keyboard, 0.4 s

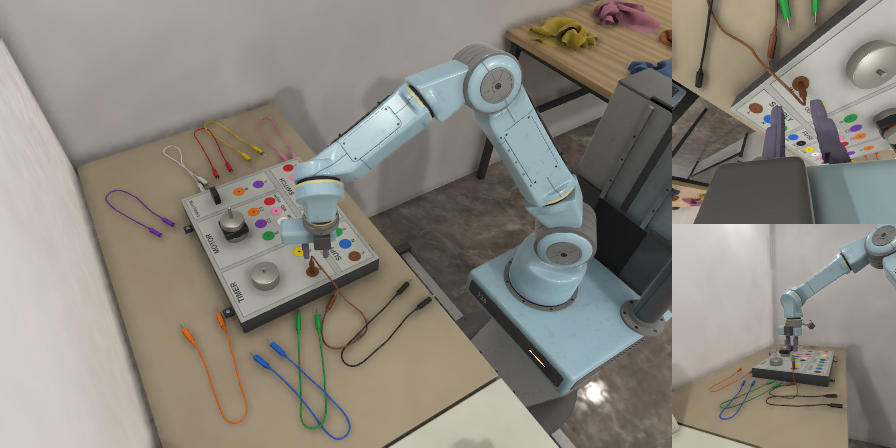R -39 774 621, 0 100 2, -100 0 -7, 27. Base. Camera 918, -1 74 67, 100 2 0

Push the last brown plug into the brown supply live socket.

> d13 f12 s33 i15 e4
